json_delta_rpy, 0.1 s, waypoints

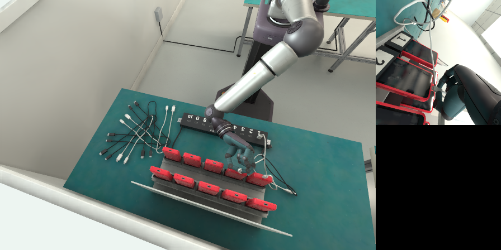R 780 -54 164, 99 9 -9, -7 98 17, 0, tips 16 36 105, 19 56 109, 7 45 63, -10 43 56, -22 42 51. Base. Camera 931 -154 754, -42 -18 -89, -29 95 -6

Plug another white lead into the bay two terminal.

{"arm": {"position": {"x": 0.5, "y": -0.2, "z": -1.5}, "rotation": {"roll": -0.4, "pitch": 0.2, "yaw": 0.0}, "thumb": {"thumb_x": 3.9, "thumb_y": 17.6, "thumb_z": -9.8}, "index": {"index_x": 4.1, "index_y": -17.4, "index_z": -12.0}, "middle": {"middle_x": 0.0, "middle_y": -0.9, "middle_z": 0.0}, "ring": {"ring_x": -0.1, "ring_y": 0.3, "ring_z": 0.0}, "little": {"little_x": 0.4, "little_y": 0.0, "little_z": 0.1}}, "base": {"forward": -0.3, "left": -0.4, "turn_left": 0.0}}
